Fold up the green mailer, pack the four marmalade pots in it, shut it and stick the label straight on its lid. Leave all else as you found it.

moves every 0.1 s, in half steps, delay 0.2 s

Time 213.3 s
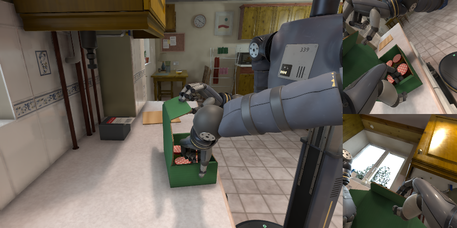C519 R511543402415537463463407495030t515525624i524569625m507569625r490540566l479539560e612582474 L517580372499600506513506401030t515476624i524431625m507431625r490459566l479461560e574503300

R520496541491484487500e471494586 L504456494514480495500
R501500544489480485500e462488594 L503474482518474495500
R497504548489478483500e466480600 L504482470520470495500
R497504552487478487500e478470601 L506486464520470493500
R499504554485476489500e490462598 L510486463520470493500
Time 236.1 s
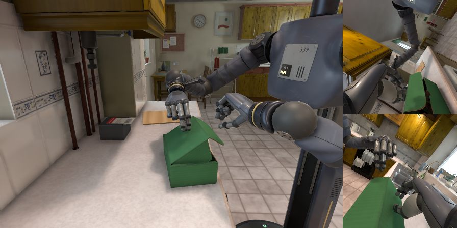C519 R508562398512591459493460409020t515529625i524564626m506565625r490540566l478539560e541551504 L534551385449567555496562421014t515468625i523439626m506439625r490460566l479461560e621568317

L500500502
L496504540
L493508584
L491512586
Rt503499500 L488518561500500502500
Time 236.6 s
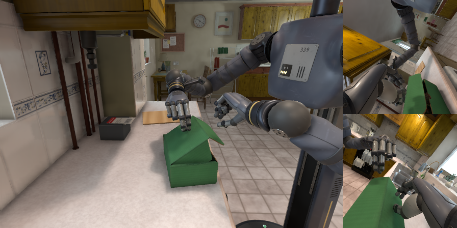C519 R508562398512591460493460409021t515529624i524564626m506565625r490540566l478539560e541551504 L533552393450567555496562422014t515468625i523439626m506439625r490460566l479461560e617570321

L490534531498500508500
L492550508497500516500
L490552497499500524500
L484542497496500530500
Rt502499501 L476532497496500534500
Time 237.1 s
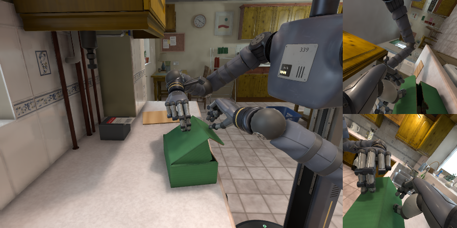C519 R508562398512591459493460409021t515529624i524564626m506565625r490540566l478539560e541551504 L530561402443561554489560421013t515467624i523439626m506439625r490460566l479461560e619574327

L470526496496500534500
L476516499497500524500
L488508499t499504501
R504508500 L496506500t498505501
R512514501 L502506500t498506501
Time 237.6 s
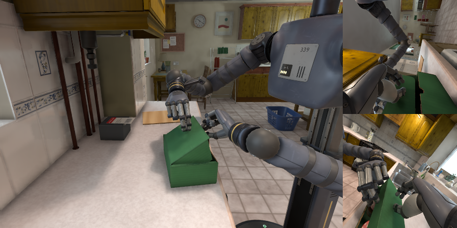C519 R508561398512591459493460409020t515530624i524564626m506565625r490540566l478539560e541551504 L525566401430548552476553419010t517464624i523439626m506439625r490460566l479461560e621576331

R516518501 L504506500t497507501
R516520499t503497501 L506504500t496507501
R516524499t504496501 L508502498t495506501
R518526499t505495501 L508500498t494505501e510502507
R514520499 Lt494503501
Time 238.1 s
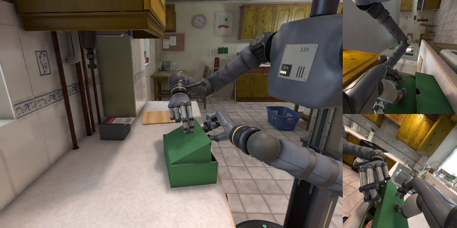C519 R511565399511591459493460409018t512532624i524564626m506565625r490540566l478539560e544553506 L527569401430548552476553419015t518469624i523439626m506439625r490460566l479461560e623577331

Rt507494501 Lt493502500
Rt508493502 L496496498t493501500
Rt509493502 Lt492500499
Rt510492502 L498494498t492499499
R504508498 L524488497t491499499
R502506496t511492502 L556478495t491499499
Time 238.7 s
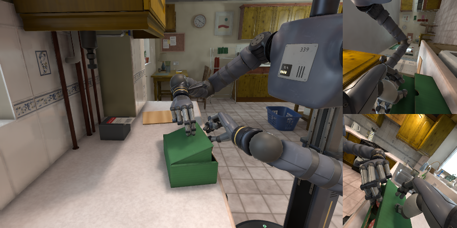C519 R512566399511591459494460409018t512532623i524564626m506565625r490540566l478539560e544553506 L528569402430549553476553419016t517470625i523439626m506439625r490460566l479461560e625577332

Rt509492502 L560476466t494499500
Rt506493501 L544478429t503501500i500497499m500497500
L521484411500500496500t506503500i500495499m500496500
R502506500t504494501 L501490412499498488500i500496500m500496500e511474457
Rt503495501 L489496421495498478500
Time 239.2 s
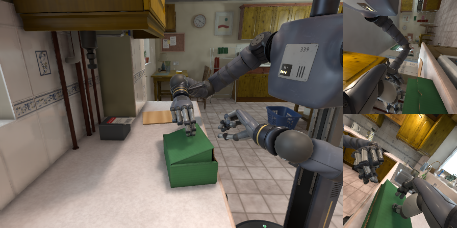C519 R512566398511591459494460409022t518528624i524564626m506565625r490540566l478539560e544553506 L539564389430549552477553419018t512470624i523437625m506436625r490460566l479461560e637571323

R504508502t502495501 L482496431494498470500
R506510500t501495501 L480496435494496468500
L476498436494496468500
R504506500t500495501 L469500442494496468500
L465502446494496466500
